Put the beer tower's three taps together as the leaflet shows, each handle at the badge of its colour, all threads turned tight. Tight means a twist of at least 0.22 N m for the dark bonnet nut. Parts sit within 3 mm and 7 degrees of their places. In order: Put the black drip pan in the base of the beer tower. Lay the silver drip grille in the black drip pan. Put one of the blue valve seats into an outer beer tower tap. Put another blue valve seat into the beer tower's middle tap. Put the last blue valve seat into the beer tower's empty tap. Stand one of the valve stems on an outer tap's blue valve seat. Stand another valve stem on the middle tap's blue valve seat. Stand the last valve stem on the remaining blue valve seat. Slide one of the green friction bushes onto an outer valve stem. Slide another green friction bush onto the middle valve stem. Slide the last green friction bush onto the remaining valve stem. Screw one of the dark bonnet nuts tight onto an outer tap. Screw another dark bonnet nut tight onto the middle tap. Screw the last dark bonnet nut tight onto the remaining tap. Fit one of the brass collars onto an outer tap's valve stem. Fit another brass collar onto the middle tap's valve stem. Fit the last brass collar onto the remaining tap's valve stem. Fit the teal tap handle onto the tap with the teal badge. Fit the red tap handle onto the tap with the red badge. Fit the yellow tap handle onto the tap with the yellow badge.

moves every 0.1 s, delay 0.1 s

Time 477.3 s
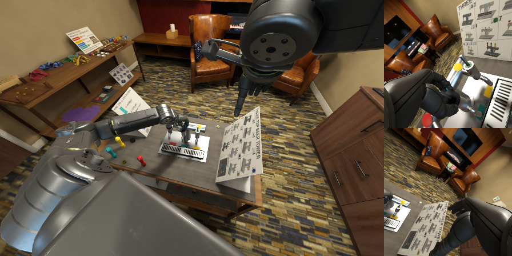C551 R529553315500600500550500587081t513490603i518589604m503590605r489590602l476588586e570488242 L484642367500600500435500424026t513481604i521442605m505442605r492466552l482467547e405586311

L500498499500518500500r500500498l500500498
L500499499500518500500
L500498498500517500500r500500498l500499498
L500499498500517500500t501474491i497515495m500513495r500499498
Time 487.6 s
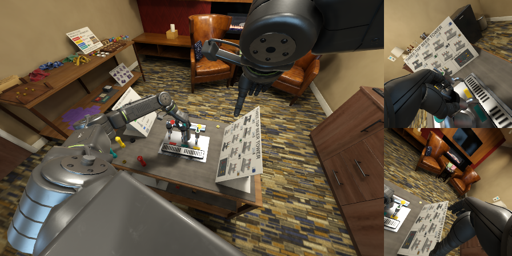C551 R529553315500600500550500587081t513490603i518589604m503590605r489590602l476588586e570488242 L485642367500600499403500524025t516481604i521444605m503442605r492464547l482465542e417587320

L501499501500511500500t490468486i498514495
hold
hold
hold
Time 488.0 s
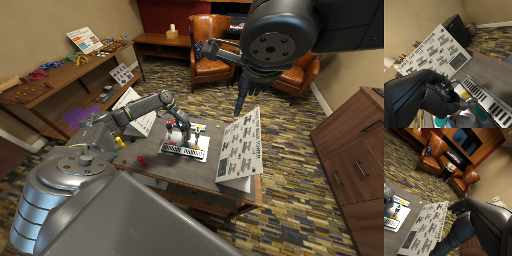C550 R529553315500600500550500587081t513490603i518589604m503590605r489590602l476588586e570489243 L485642367500600499406501535024t517480604i522444605m503442605r492464547l482465542e419586322

L501499499500500500500
hold
hold
hold
Lt492473490i497510497m501515494
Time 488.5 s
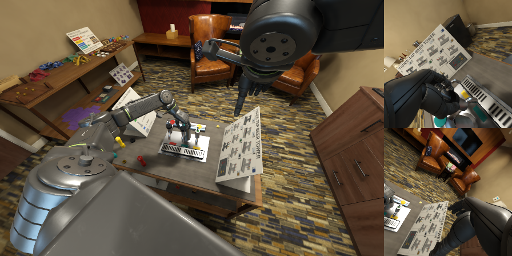C551 R529553315500600500550500587081t513490603i518589604m503590605r489590602l476588586e570489242 L484642367500600499406501534024t516480604i522444605m503442605r492464547l482465542e418586321

L501499500t495490497i499504499m501506498
L502498501501502500500t500501500i500499500m500499500
Lt500501500m500499500
Lt498501500i500499500m500498500
Lt498501500i500498500m500498500
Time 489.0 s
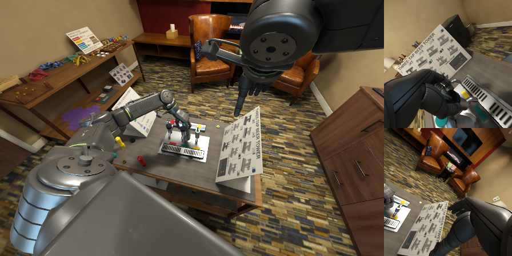C551 R529553315500600500550500587081t513490603i518589604m503590605r489590602l476588586e570488242 L485642367500600499406501535030t518483604i522442605m503440605r492464547l482465542e419586321

Lt497504500i500495500m500495500r500500501l500500501
Lt496509500i500489500m501490500r500500503l500501503
Lt496512500i499487500m502488500r500501503l501502503
Lt498507500i498491500m502493500r500502505l500501503
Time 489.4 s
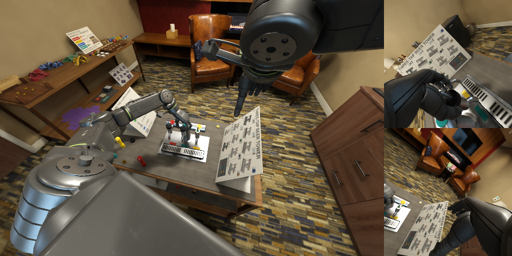C551 R529553315500600500550500587081t513490603i518589604m503590605r489590602l476588586e570488242 L485642367500600499407501535048t514492605i522431605m504431605r492465550l482466545e419586321

Lm501497500r500501504
Lt499500500r500501504
Lr500500502l500500501
Lr500500502l500500501
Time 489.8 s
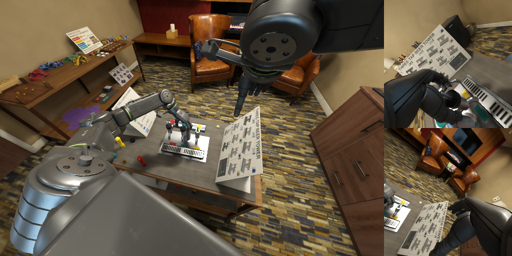C551 R529553315500600500550500587081t513490603i518589604m503590605r489590602l476588586e570488242 L485642367500600499407501535054t513494604i520428605m505428605r492466554l481467547e419586321

L500498498t500499500
L500488497l501500501
L500476496500499500500l501500501e492485503
L501467493500496500500l500500501e488480503
L504466489500493501500l500500501
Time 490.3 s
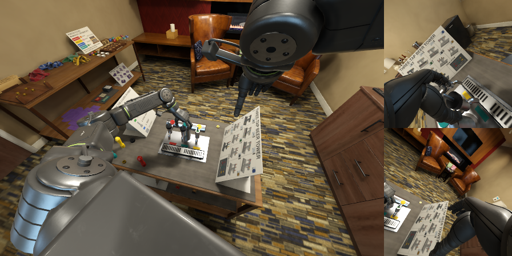C551 R529553315500600500550500587081t513490603i518589604m503590605r489590602l476588586e570488242 L485636367500600500406500535053t513494604i520428605m505428605r492466555l482467548e416582321

L511478478500484501500l500500501
L518491468501476500500
L520501463501475500500
L518505466500479499500
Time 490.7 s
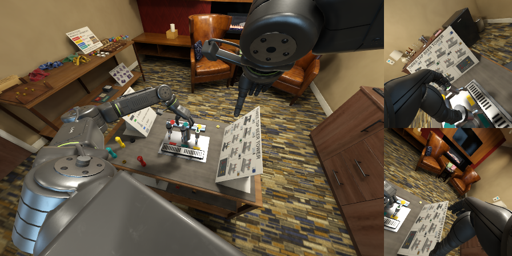C551 R529553315500600500550500587081t513490603i518589604m503590605r489590602l476588586e570488242 L489630359499600501401499514053t513494604i520428605m505428605r492466555l482467549e408578318

L512504477500487499500
hold
hold
L501500499
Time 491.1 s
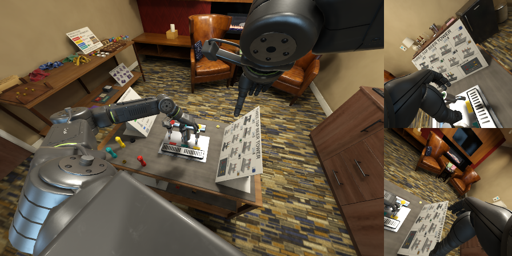C551 R529553315500600500550500587081t513490603i518589604m503590605r489590602l476588586e570488242 L493631352499600501400499498053t513494604i520428605m505428605r492466555l482467549e406577317

hold
B500501501
B497506507
B490517519
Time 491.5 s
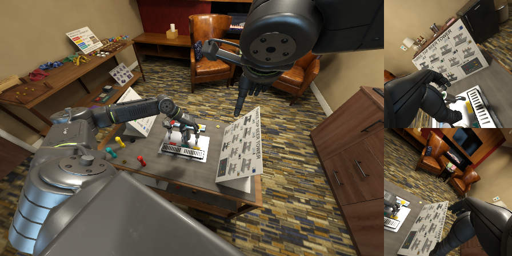C551 R529553315500600500550500587081t513490603i518589604m503590605r489590602l476588586e568488242 L493631352499600501400499499053t513494604i520428605m505428605r492466555l482467549e405577316

B483529534
B477539545
B474545552
B473547553
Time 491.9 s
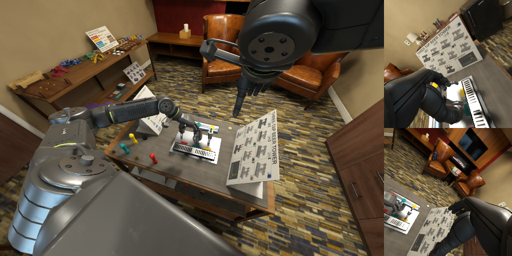C551 R527553315499600500550501587081t513490603i518589604m503590605r489590602l476588586e563488244 L491631352499600501400499499053t513494604i520428605m505428605r492466555l482467549e398577314

B475543550
B479536541
B485525529
B493513515
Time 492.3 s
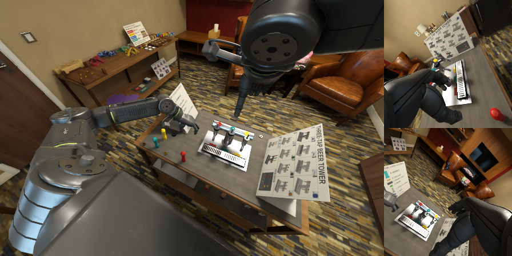C551 R530552314501600499550500587081t513490603i518589604m503590605r489590602l476588586e572488241 L494631351500600501400500499053t513494604i520428605m505428605r492466555l482467549e408578316

hold
hold
hold
hold
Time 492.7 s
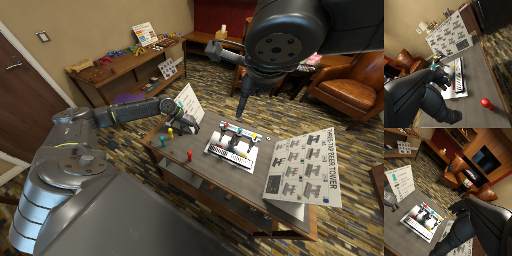C551 R530553315499600500550501587081t513490603i518589604m503590605r489590602l476588586e569489242 L493631352499600501400499499053t513494604i520428605m505428605r492466555l482467549e406578317

hold
hold
hold
hold
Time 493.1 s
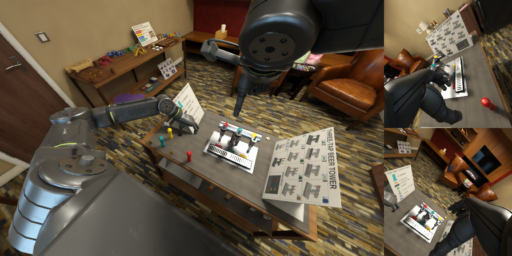C551 R529552315500600500550500587081t513490603i518589604m503590605r489590602l476588586e570488242 L493631352500600501400500499053t513494604i520428605m505428605r492466555l482467549e407577317

hold
hold
hold
L496510504500493500500
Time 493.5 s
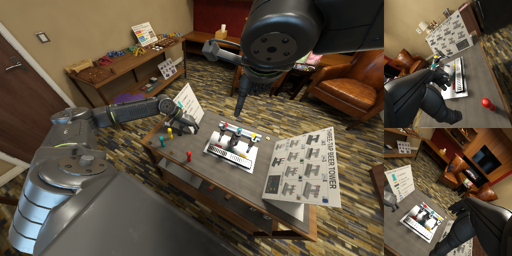C551 R529553315500600500550501587081t513490603i518589604m503590605r489590602l476588586e569488242 L493631352499600501400499499053t513494604i520428605m505428605r492466555l482467549e406577317

L493521511500485500500
L488529522500475500500
L482529530500468500500
L478527534501463500500
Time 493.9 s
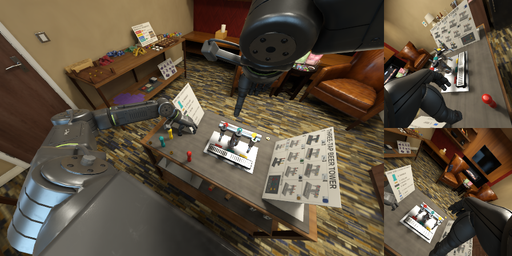C551 R529553315500600500550500587081t513490603i518589604m503590605r489590602l476588586e570488242 L490639358499600500402499478053t513494604i520428605m505428605r492466555l482467549e406579315

L477523534501462500500
L478520532501462500500
L479519531501462500500
L480518531501461500500
